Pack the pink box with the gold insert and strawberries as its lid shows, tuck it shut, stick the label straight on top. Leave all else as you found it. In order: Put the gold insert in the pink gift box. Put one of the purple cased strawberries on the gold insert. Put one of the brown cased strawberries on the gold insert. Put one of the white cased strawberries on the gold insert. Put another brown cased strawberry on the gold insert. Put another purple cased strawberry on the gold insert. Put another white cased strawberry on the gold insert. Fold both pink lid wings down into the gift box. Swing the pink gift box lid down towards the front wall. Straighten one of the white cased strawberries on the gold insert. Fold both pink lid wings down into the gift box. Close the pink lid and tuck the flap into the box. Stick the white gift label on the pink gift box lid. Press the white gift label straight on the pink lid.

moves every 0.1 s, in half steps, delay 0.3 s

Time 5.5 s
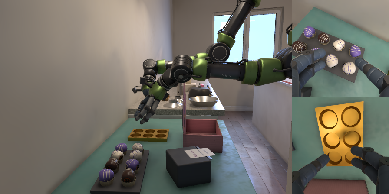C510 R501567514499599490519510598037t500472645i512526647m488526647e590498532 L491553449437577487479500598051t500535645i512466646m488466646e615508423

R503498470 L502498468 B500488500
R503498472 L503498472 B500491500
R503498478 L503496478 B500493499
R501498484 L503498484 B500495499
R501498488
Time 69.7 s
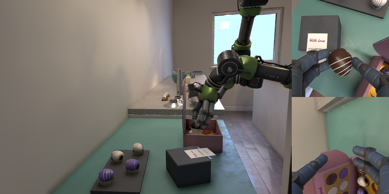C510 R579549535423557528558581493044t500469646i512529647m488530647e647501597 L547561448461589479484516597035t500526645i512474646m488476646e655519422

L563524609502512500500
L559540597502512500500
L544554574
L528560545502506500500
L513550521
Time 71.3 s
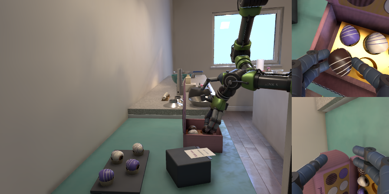C510 R579549535423557528558581493044t500469646i512529647m488530647e647501597 L564580477458589484495516599034t500526645i512474646m488476646e650518409

L500530500
hold
L502504498
hold
hold
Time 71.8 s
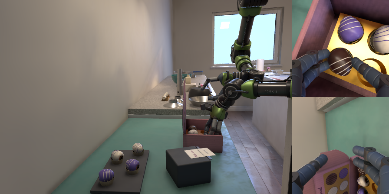C510 R579549535423557528558581493044t500469646i512529647m488530647e647501597 L563587477458589484495515599034t500526645i512473646m488475646e649519410

Lt500497499i500504499m500503499
Lt500499500i500501500m500500501
Lt500502500i500499500m500498500
Lt500503500i500497500m500497500
Lt500504500
hold
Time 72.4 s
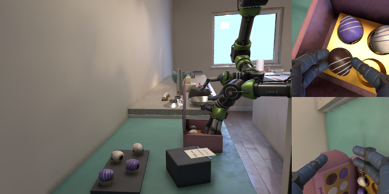C510 R579549535423557528558581493044t500469646i512529647m488530647e647501597 L563587477458589484495515599036t500526644i512472647m488474647e649519410

Lt500504501
Lt500504501
L502492498t500504501
L502472498t500504501
L500442494
L493410486t500501500m500498500
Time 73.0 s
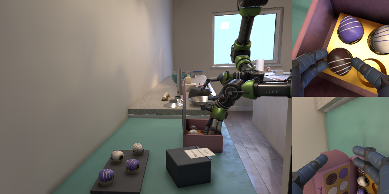C510 R579549535423557528558581493044t500469646i512529647m488530647e647501597 L563587477458589484495515599041t500529644i512470646m488472647e649519410

L482406461504496500500
L465424430508492498500
L451450400510488498500t500500501
L442468385512488499500
L438476379512486499500
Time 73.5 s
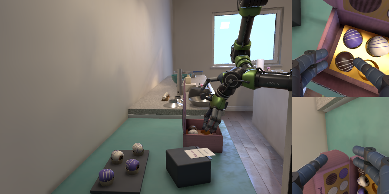C510 R579549535423557528558581493044t500469646i512529647m488530647e647501597 L560571469459590485492513599044t500531645i512470646m488470647e654518410

L438480377512486499500
L434482379512486499500
L428484381512484499500
L419488388512482499500
L407492398512480497500
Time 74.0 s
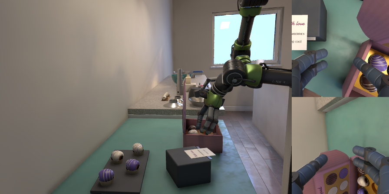C510 R579549535423557528558581493044t500469646i512529647m488530647e647501597 L548567447461592490484504599044t500532646i512470646m488470647e658518424

L394496415512480497500
L383502432512478495500
L373506450512476495500
L368510468510474494500
L367514484508474494500
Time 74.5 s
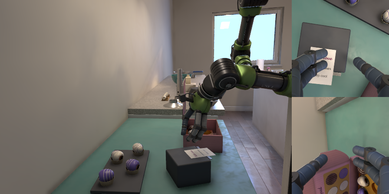C510 R579549535423557528558581493044t500469646i512529647m488530647e647501597 L528566428464593494471495596044t500531646i512470646m488470647e638522429

L366516494508476494500
L368518500508476494500
L372520502508478496500
L394528501506480496500
L430540501
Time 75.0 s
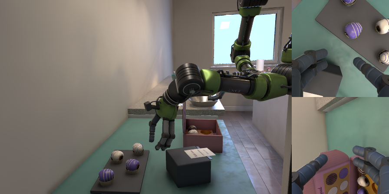C510 R578549535423557528558581493044t500469646i512529647m488530647e647501597 L498569423471596494452491587044t500531646i512470646m488470647e610520424

L464540500502492500500
hold
L498510500
hold
hold
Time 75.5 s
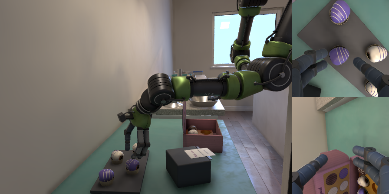C510 R578549535423557528558581493044t500469646i512529647m488530647e646501597 L485576423473596494446490583044t500531646i512470646m488470647e595515423

hold
L502510502t500504500i500496500m500496500
L504520504
L504532504
L504538504
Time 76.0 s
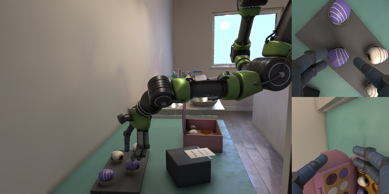C510 R578549535423557528558581493044t500469646i512529647m488530647e647501597 L485577424473596494445490583048t500533646i512468646m488468647e595515423

L504540502
L504540502
L502528500
hold
hold
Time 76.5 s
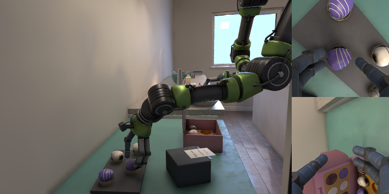C510 R578549535423557528558581493044t500469646i512529647m488530647e647501597 L486585424473596494446490583052t500535646i512466646m488466647e595515423

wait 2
Lt500495500i500505500m500505500
hold
Lt500495500m500505500
Lt500494500i500505500m500505500
Lt500494500i500505500m500505500
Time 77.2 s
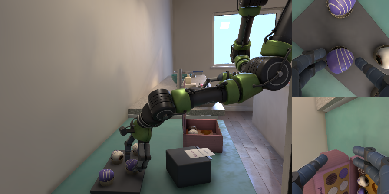C510 R578549535423557528558581493044t500469646i512529647m488530647e647501597 L486587425473596494446490583044t500531646i512470646m488470647e594515423

Lt500499500i500499500m500505500
Lt500498499i500501500m500501500
Lt500495498i500504499m500502499
Lt500491498i500507499m500504499
Lt500491498m500506499
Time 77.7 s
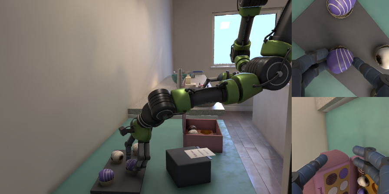C510 R578549535423557528558581493044t500469646i512529647m488530647e647501597 L486586424473596494446490583039t500529646i512470647m488474647e594515423

L502498500i500507499m500505499
L502494500i500508498
L502484500t500495499i500507499
L502468498
L510446500500504500500
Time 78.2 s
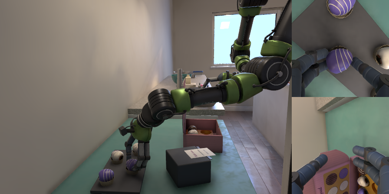C510 R578549535423557528558581493044t500469646i512529647m488530647e647501597 L486586425473596494446490583036t500526645i512471647m488474647e594515423

L528420503500510500500
L557416509500520500500
L587428514500532500500
L611450519500540500500t500493498i500507498m500505499
L621462520500546500500
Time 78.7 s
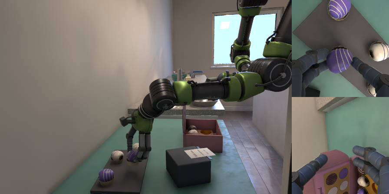C510 R578549535423557528558581493044t500469646i512529647m488530647e647501597 L489575425472596496450489586036t500526645i512472647m488475646e599517424

L625468522500548500500t500492498i500508498m500506499
L625470520500548500500
L625472522502548500500
L623472524502548500500
L620474530502548500500
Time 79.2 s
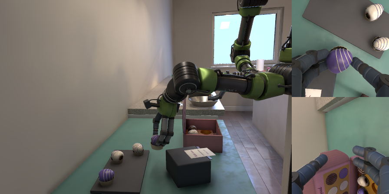C510 R579549535423557528558581493044t500469646i512529647m488530647e647501597 L515565430472596505482490598035t500526645i512472647m488475647e617521425

L614476539500548500500
L609480551500548498500
L601484565500548498500
L592490578500548498500
L583494592500548500500
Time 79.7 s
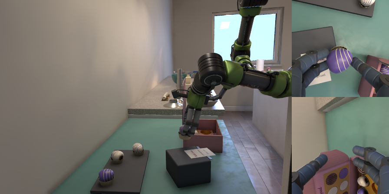C510 R579549535423557528558581493044t500469646i512529647m488530647e647501597 L537561437474596513512490599035t500526645i512472647m488475647e633522428

L571500605500546500500
L562504613502544498500
L554508620502544498500
L546510624502542498500
L542512628502542498500
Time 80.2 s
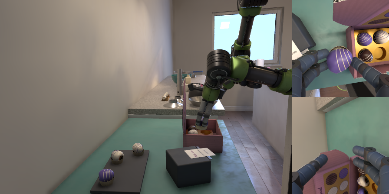C510 R579549535423557528558581493044t500469646i512529647m488530647e647501597 L554560456480596520544490589035t500526645i512472647m488475647e642522427

L538512630500540500500
L538512630500540500500
L538512630502540500500
L538520624502538498500
L535536612502534498500
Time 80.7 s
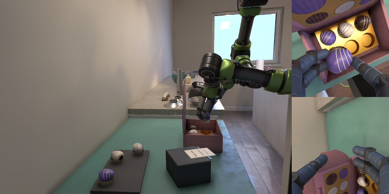C510 R579549535423557528558581493044t500469646i512529647m488530647e647501597 L563562483487596524568491572035t500526645i512472647m488475647e637522425

L526550589502526498500
L517558553502516500500
L509550524502508500500
L504532506
Lt500495499i500507498m500505498
